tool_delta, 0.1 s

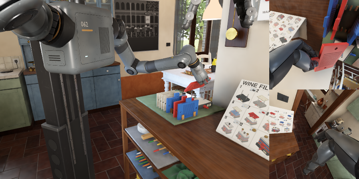R 174 -22 401, 0 100 0, 90 0 -43, 96, tips 17 -13 122, 29 106 123, 6 107 125, -18 107 121. L 394 266 1014, 51 44 74, -33 -70 63, 6, tips 16 -38 123, 25 -60 125, 6 -60 125, -13 -53 121. Base. Camera 499, -1 30 95, 100 3 0

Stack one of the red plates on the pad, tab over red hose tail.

R499499500500500500500 L483491532477501523494t505467483i498522490m500513493r500501500 B500500500
